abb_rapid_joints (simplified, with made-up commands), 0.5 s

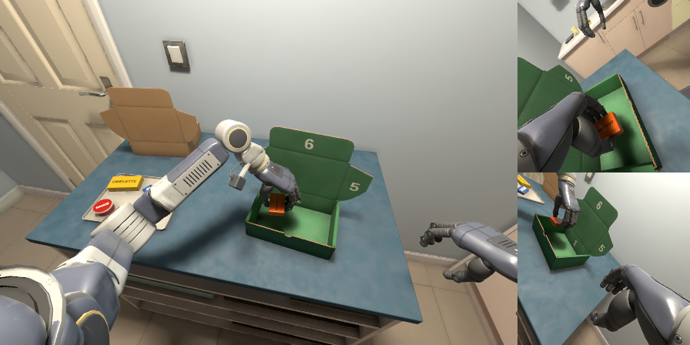R joints 89 35 -51 125 70 -96 -22, 380 -297 1027, 18 10 -98, 87 45 21, 49, tips 15 15 124, 21 79 125, 4 79 126, -12 79 122, -28 81 109. L joints 28 57 -59 85 77 -86 -41, 485 43 970, -1 1 -100, -8 100 1, 38, tips 14 -18 124, 21 -71 125, 4 -71 125, -12 -71 122, -27 -68 109. Torso joints 601. Base. Head 12 45. Camera 113 16 1464, 69 15 -71, 21 -98 0
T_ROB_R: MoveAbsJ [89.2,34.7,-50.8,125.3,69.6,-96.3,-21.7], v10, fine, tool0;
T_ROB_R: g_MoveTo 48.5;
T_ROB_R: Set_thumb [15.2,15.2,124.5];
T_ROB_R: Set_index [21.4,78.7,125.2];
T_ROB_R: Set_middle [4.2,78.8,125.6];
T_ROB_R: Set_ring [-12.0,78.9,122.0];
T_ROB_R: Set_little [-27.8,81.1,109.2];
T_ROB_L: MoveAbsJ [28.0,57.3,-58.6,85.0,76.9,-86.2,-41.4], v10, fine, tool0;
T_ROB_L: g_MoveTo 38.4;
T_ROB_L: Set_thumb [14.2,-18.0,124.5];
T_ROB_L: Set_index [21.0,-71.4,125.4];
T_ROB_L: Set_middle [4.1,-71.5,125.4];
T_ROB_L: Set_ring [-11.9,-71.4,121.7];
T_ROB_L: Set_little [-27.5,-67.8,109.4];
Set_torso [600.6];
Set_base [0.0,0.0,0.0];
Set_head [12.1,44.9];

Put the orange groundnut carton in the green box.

T_ROB_R: MoveAbsJ [89.2,34.6,-50.8,125.4,69.6,-96.4,-21.6], v10, fine, tool0;
T_ROB_R: g_MoveTo 48.8;
T_ROB_R: Set_thumb [15.4,15.2,124.4];
T_ROB_R: Set_middle [4.2,79.1,125.2];
T_ROB_R: Set_ring [-12.0,79.6,121.5];
T_ROB_R: Set_little [-27.9,81.2,109.2];
T_ROB_L: MoveAbsJ [13.0,61.9,-58.9,73.6,80.3,-82.5,-47.5], v200, fine, tool0;
T_ROB_L: g_MoveTo 23.4;
T_ROB_L: Set_thumb [13.9,-31.1,122.5];
T_ROB_L: Set_index [20.8,-65.1,124.3];
T_ROB_L: Set_middle [4.2,-67.7,124.4];
T_ROB_L: Set_ring [-12.1,-69.0,121.1];
T_ROB_L: Set_little [-27.6,-68.2,109.4];
